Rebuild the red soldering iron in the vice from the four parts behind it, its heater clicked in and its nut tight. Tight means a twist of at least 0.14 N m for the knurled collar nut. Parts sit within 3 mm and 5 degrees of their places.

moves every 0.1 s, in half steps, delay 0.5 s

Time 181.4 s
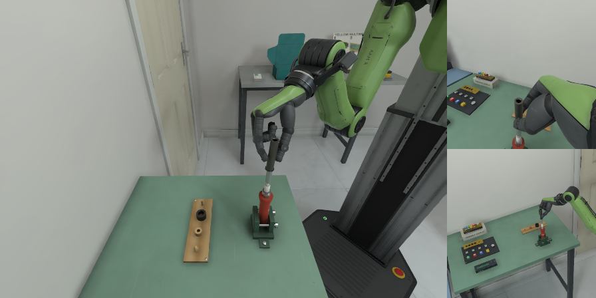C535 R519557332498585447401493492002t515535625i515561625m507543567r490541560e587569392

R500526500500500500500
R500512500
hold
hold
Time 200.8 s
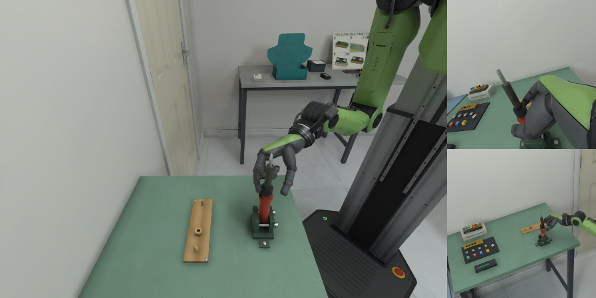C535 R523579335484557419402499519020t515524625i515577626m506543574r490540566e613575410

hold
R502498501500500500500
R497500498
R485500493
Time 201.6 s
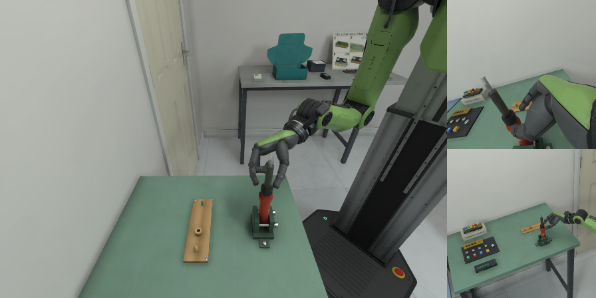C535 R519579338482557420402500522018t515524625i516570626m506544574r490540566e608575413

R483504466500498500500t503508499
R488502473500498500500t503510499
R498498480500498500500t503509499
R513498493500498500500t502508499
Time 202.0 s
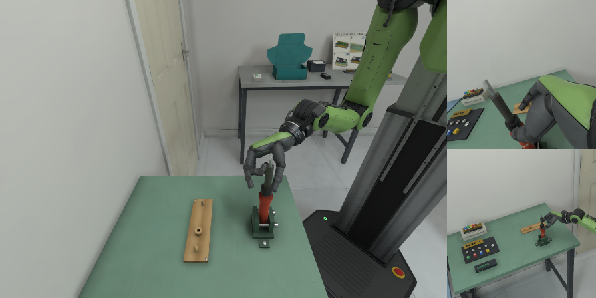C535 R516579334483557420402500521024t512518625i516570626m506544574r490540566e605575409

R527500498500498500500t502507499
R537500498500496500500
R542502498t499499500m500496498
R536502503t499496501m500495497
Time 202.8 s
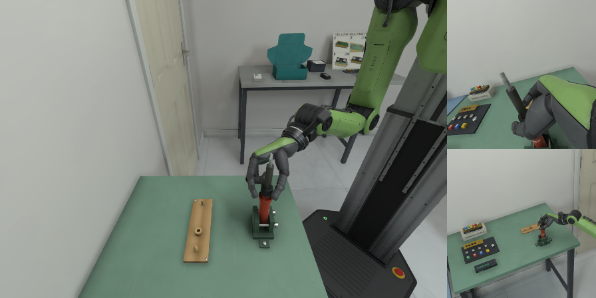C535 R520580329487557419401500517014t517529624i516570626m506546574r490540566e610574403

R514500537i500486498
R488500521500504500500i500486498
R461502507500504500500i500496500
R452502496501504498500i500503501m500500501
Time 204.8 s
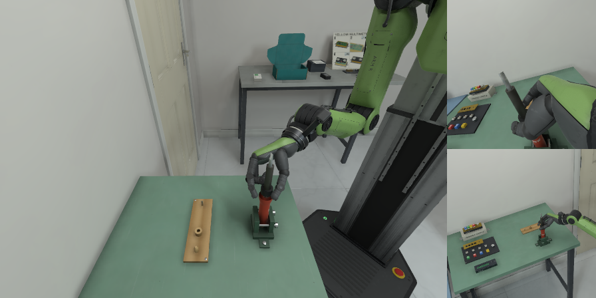C535 R520580329487557419401500517014t517529623i515570625m506546574r490540566e610574403

R514500537500504500500i500486498
R490500523500504500500i501486498
R463502509500504500500i500494499
R452502496501504498500i500502501
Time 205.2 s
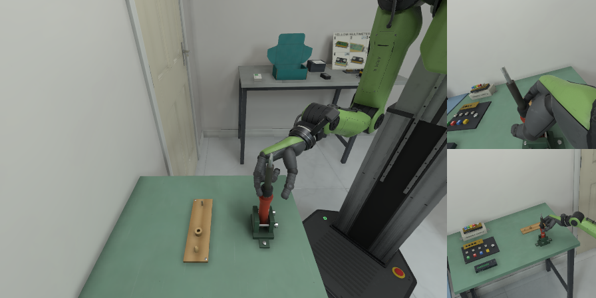C535 R522580332485557419402499518021t515524624i515579626m506542573r490540566e612575408

R461500487i500505501
R480498477500500500500
R491498470499498502500
R487502464500496500500t504505500
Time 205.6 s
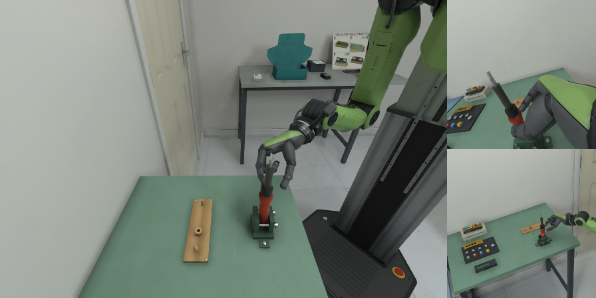C535 R520580337482557420402500521015t515524624i515565624m506543574r490540566e610575413

R483502466t506507500
R487500472500498500500t505509499
R498500480499498502500t503509499
R513498493499498502500
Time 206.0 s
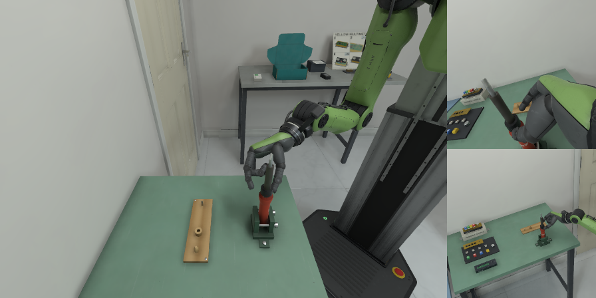C535 R516580334483557420402500521023t510519624i516569625m506544574r490540566e605575409

R527500501500498500500t501506499
R538502500501496498500
R544504499t499499500m500498499
R539506508t498496501m501494497
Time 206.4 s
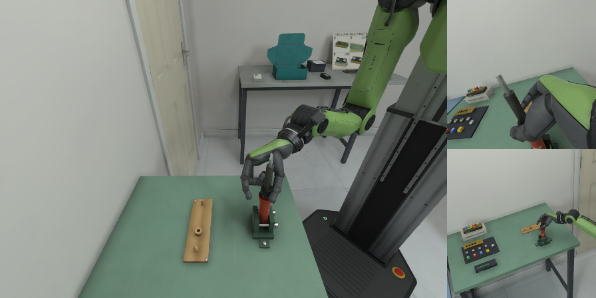C535 R514580327485557419402500519019t516523624i516570625m506544574r490540566e604574403

R530508521501504498500m501491494
R526512528m501488491
R517506534502504501500m500497497
R510506549500504500500t499499500i499488499
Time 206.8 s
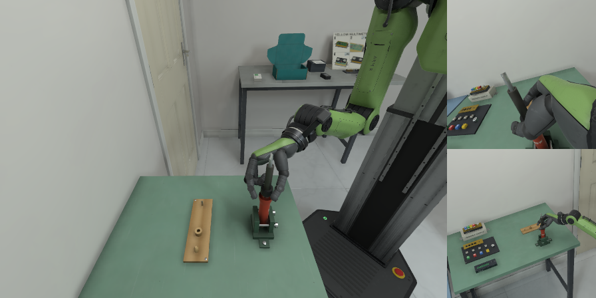C535 R518579328486557419401500516018t517528624i516570625m505552580r490540566e609574402

R507504549498506499500i499484498
R491500534498506499500i500483498
R469498511500506500500i500491498
R468502502i500501500
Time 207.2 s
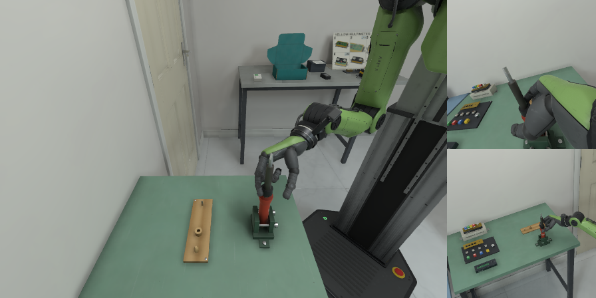C535 R523579331485558420402499517023t516525625i516582627m506543574r490540566e612575407

R483502502i500504501
R498500503
hold
hold
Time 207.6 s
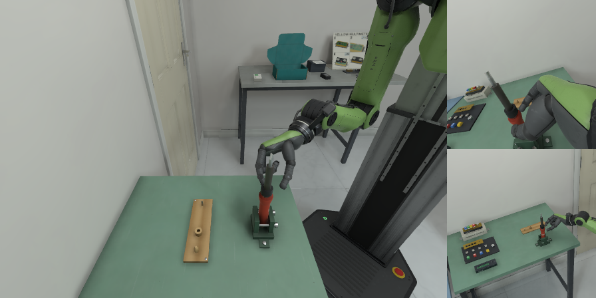C535 R521580337482557420402500521015t515524625i515565625m506543574r490540566e610575413

hold
R497502500
hold
hold
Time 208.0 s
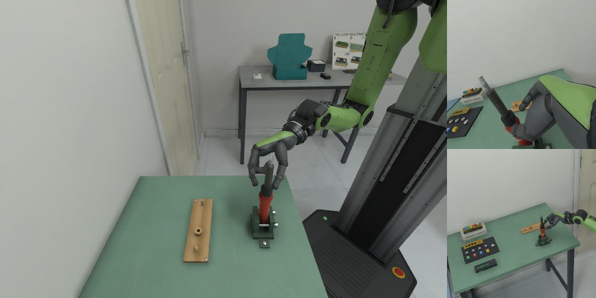C535 R519580338482557420402500522017t515524625i515569625m506543574r490540566e608575414

hold
hold
R501498493511496499500
R500496487521490496500
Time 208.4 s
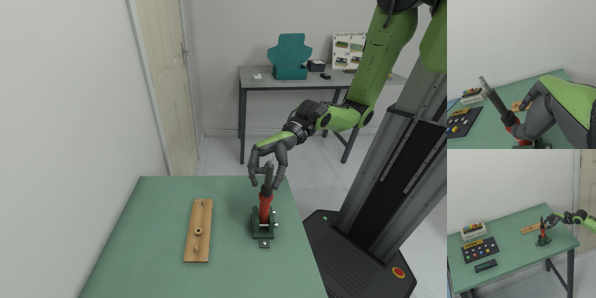C535 R518580338482557420402500522017t515524625i515569625m506543574r490540566e608575414

R499494482525488494500
R498494483528486494500
R498494483527484495500
R495494483525482497500
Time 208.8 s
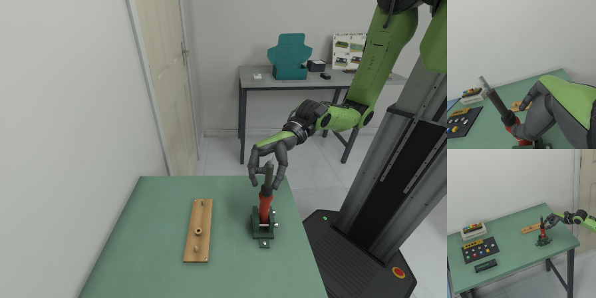C535 R518580337483559421402500521017t515524625i515569625m506543574r490540566e608575413

R496494482527480498500
R497494485527478498500
R497496488526478500500
R498498493527478501500t500505500i499496500
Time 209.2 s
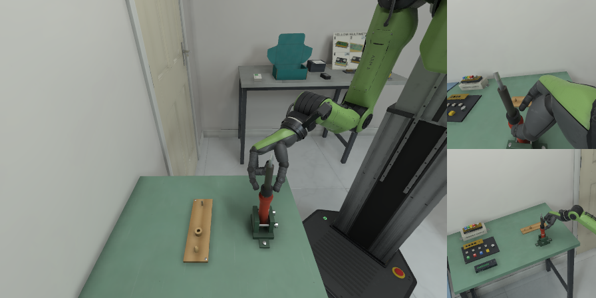C535 R518579334493574433401500511017t515524625i515569625m506543574r490540566e601574405

R498498496526476503500t500506500i499495500
R498496496523476503500t500506500i500494500
R500498497516484502500t500501500i501494500
Rt500508498i501493498
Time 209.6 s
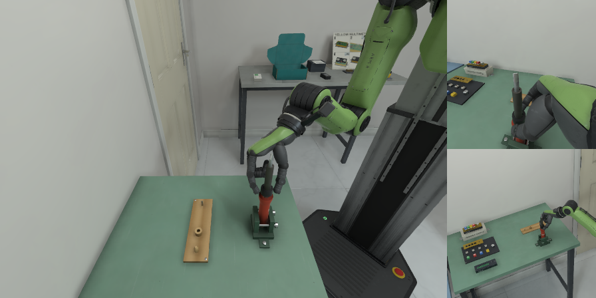C535 R518579332502585448400500496017t515524625i515569625m506543574r490540566e595572398

Rt502523492i504479492m500500498r500500498
R501500498498502499500t503536485i506468484m500500497r500500497
R502500501488512499500t504539482i507464481m500500497
R502500501478522498500t504539482m500500497r500500497
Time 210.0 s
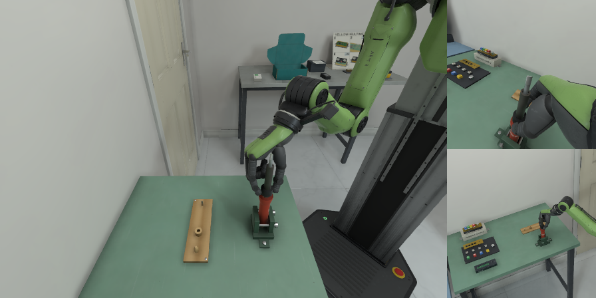C535 R518579332507593463402500481012t515527625i515564626m506543574r490540566e590570394

R502500504474524497500m500500497r500500497
R502502504473524499500m500500497
R502502504472522501500t507538482i507464481m500500497r500500497
R503502505472520501500
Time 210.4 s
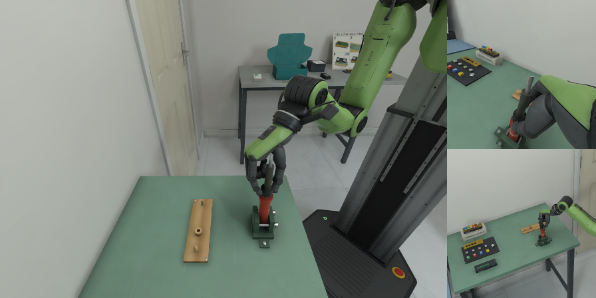C535 R518579332507592460401500483009t515529624i516562625m506543571r490540563e591571394

R501504506473518502500m500500497r500501497
R501504506472518503500
R501504506472516503500t511537483m500500497
R501504506473514505500t512536483m500501498r500501499
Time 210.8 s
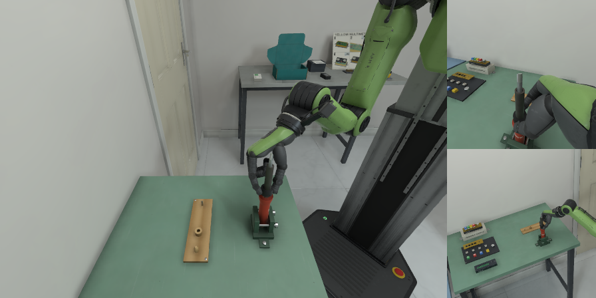C535 R518579332500582443400500500008t512530624i516563625m506544568r490540560e597573399

R498506506473512505500
R498506506472512506500
R498506506472512506500i507462480m500501499r500501499
R498506506472510506500
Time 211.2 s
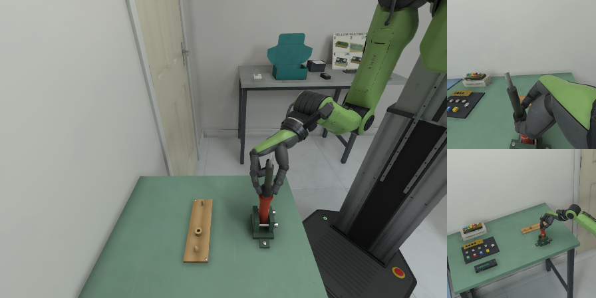C535 R519579332492571430401500512007t510532623i516564626m506544565r490541557e602574403

R498506506473508509500t513534484
R496506505474508507500
R496504505483504505500
hold
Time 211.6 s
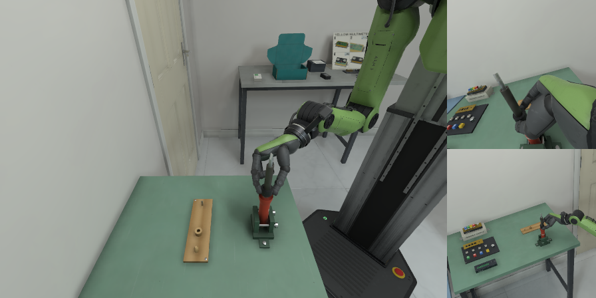C535 R519579332483553417402500521007t511532623i516565626m506545563r490542556e610575408

hold
hold
R499496507511498496500t504527489i505471487
R498494506521496493500t501510497i501490497
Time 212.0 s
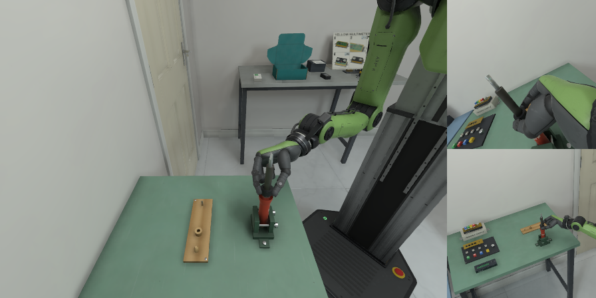C535 R519580331476538411403500525007t517532624i515563625m506545562r490543555e613575410

R499494504526492493500t500499500i500501500
R498494503528492494500t500499500i499502500
R498494503528490494500t501498500i500503500
R499494502528490494500t501498499i500504499
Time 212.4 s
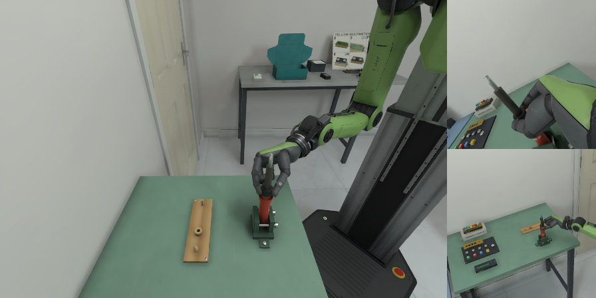C535 R518580331477540411403500525008t517531624i516563625m506545562r490543555e613575410

R498494499529488495500t499496500i500505500m500499505r500498505
R498496496529486495500t498496500i500503500m500498507r500499505
R497496495528486497500t498498500m500498507r500499505
R497496495528484497500m500500506r500499506
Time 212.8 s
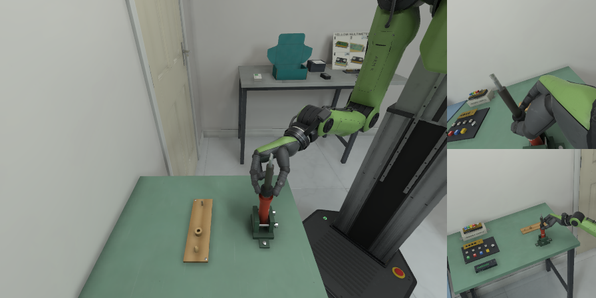C535 R518579332484557419402500520013t517527625i515566626m506545562r490543555e608575408

R498496496528482497500t499500500m500500505
R498496496527482498500t499500500m500500502r500499504
R498498496528480499500m500500502
R498498496527476501500t500504500i500496500r500500501
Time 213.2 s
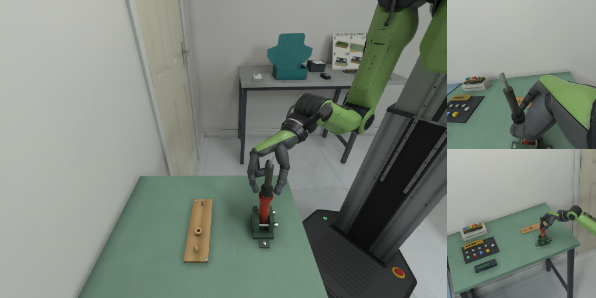C535 R518579332493572431401500510018t516523624i516570625m507543569r490541560e602574403

R498498493527474501500i500495500
R499496494526476503500t500504500
R500498497516484502500t500504500i500495500
Rt500499500i500495500
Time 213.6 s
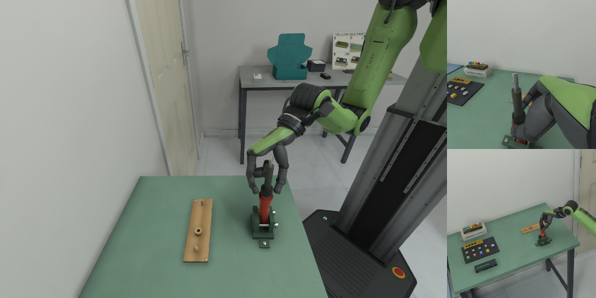C535 R518579332502585447400500497018t515523624i516570625m507543573r490540566e595572398

Rt500501500i500499500
R500500500498502499500t501515496i502486495m500500499r500500498
R502500501488512499500t502530489i504473488m500500497r500500497
R502502504478522498500t504538483i507465482r500500497
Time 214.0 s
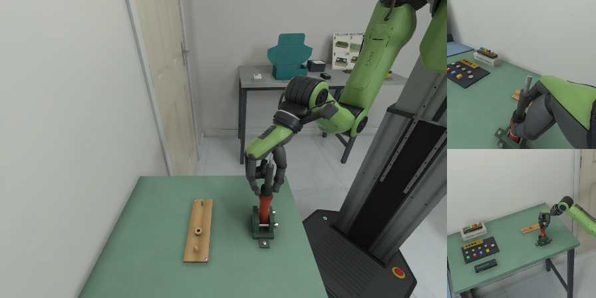C535 R518579332507592462402500482013t515527624i516566626m507543574r490540566e590571394

R502500504474524497500i502466482m500500497r500500497
R502500504473524499500m500500497r500500497
R501504508473522499500t508535483m500500497r500500497
R500504513472520500500t512535484m500500497r500500497
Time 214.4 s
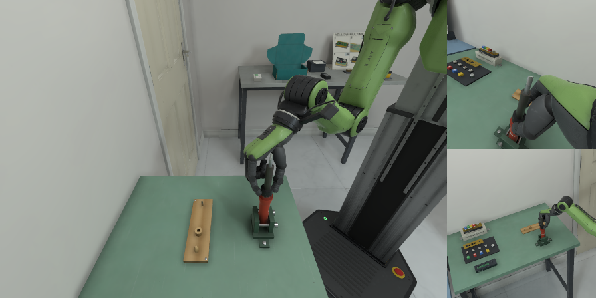C535 R518579332507592460401500484010t516528624i520562625m507543573r490540564e591571395

R502504514473520502500m500500497r500501497
R502506514472518503500
R500506516472516503500t513534484m500500497r500501498
R500506516472516503500
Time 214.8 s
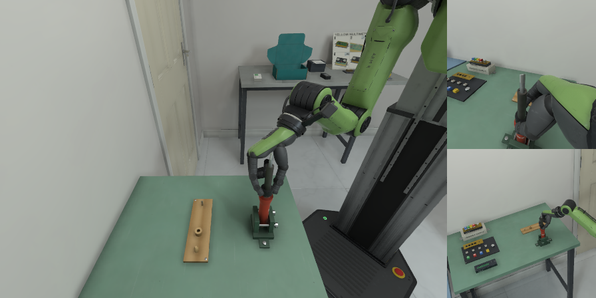C535 R518579331501583445400500499007t510531623i517562625m507543569r490540561e595572398

R500506516473514505500t505532485m500501498r500501499
R504504518473512505500
R505504519472512506500
R507504521472510506500m500501499r500501499
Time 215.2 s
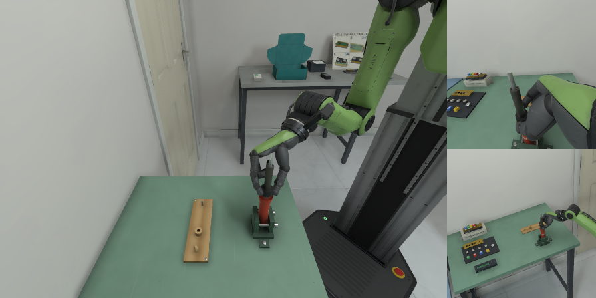C535 R519579331492571430401500511007t511531623i517562625m507544566r490541558e602574402

R505504522472510506500
R505504522475508506500
R505504522485504503500
R505502522494502501500
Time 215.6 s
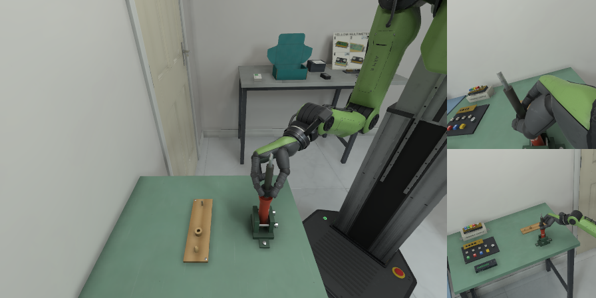C535 R518579330482553417402500521003t518533623i517558624m507544564r490542556e609575407

hold
hold
Rt501517494i502484493
Rt501500500i500499500
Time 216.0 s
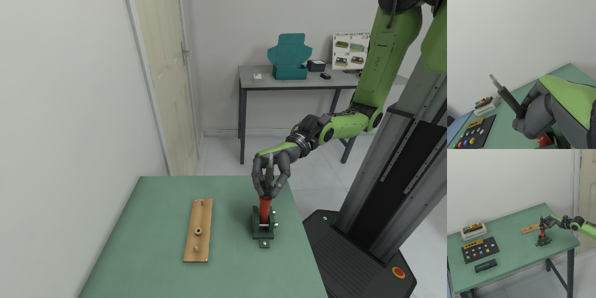C535 R518579330476538411403500525004t517533623i517559624m507545563r490543556e613575409

Rt500499500i500501500
Rt499498499i500501499
Rt499499499i500500499
Rt499497499i500503499m500499503r500499502
R501500498t498497501i500504500m500499506r500498506
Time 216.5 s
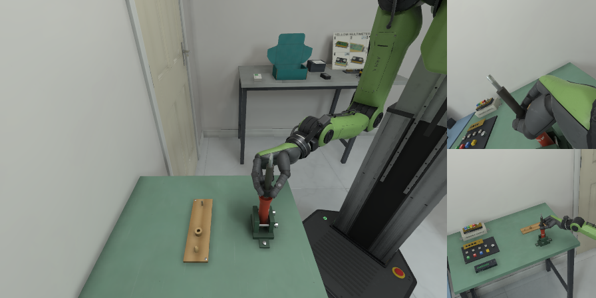C535 R518579330476538410403500526005t517532623i517560624m507545563r490543556e613575410

Rt497497501i499505500r500497507
R500500500t498499501i499503501m500500506r500498506
Rm500500505r500500504
Rm500499505r500500503
